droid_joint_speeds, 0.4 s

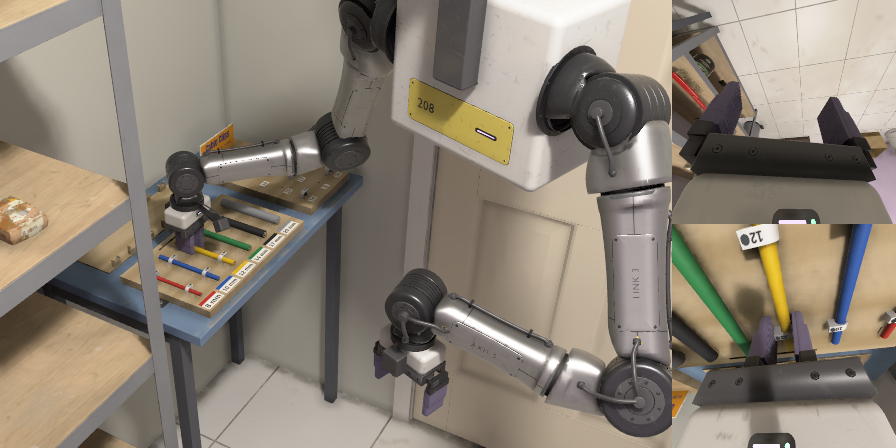R joints -17 22 30 91 27 -87 43, 253 -551 832, 0 -1 -100, 94 34 0, 21. L joints 18 33 -64 124 31 -101 71, 275 109 933, 0 0 -100, 0 100 0, 94. Torso joints 525. Base. Camera 1010 741 1903, -55 -61 -57, -75 66 2

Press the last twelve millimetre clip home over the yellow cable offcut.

[0.00, 0.01, 0.01, 0.02, 0.01, -0.03, 0.00, 1.00, 0.00, 0.00, 0.00, 0.00, 0.00, 0.00, 0.00, 0.00, -0.001, 0.000, 0.000, 0.000]
